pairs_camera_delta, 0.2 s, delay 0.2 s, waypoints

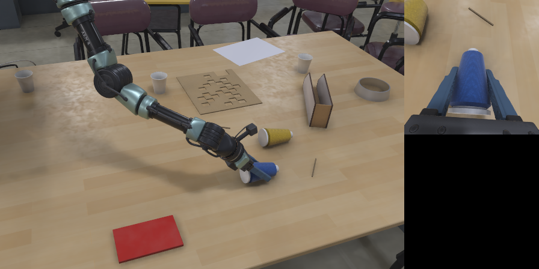R 181 111 1124, 65 44 62, 33 58 -75, 49. Camera 784, 3 -80 -60

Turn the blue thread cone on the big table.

position x=-9 y=-24 z=-18 rotation rx=-0.1 ry=+0.2 rz=+0.7 grip=-9
